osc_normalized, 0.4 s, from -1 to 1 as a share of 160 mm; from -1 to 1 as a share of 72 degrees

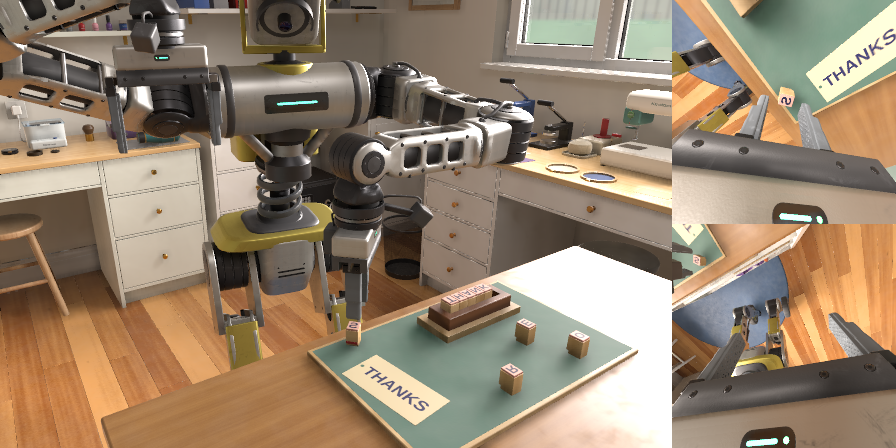R 289 -234 1162, 0 0 -100, 0 -100 0, 110. L 417 -14 935, 0 0 -100, 82 -57 0, 40. Base. Camera 1034 -283 1314, -87 33 -36, 36 93 -1

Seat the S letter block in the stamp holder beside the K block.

[0.000, 0.000, 0.000, 0.000, 0.000, 0.000, -1.00, -0.002, -0.036, -0.070, 0.005, 0.002, -0.020, 0.28, 0.000, 0.000, 0.000]
